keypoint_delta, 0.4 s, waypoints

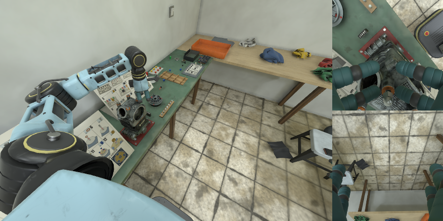R 481 329 57, 17 94 29, -85 0 52, 112, tips 19 -66 131, 19 66 131, -19 66 131, -19 -66 131. L -118 441 462, 0 100 -1, 29 -1 -96, 18, tips 19 17 109, 19 -17 109, -19 -17 109, -19 17 109. Base. Head 31 49. Camera 1466, 0 75 66, 100 0 0

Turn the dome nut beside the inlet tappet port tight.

R499500500501499500501499499t500500500i500500500m500500500r500500500 L479500500499500506501500497t500500500i500500499m500500500r500499500 B500500500
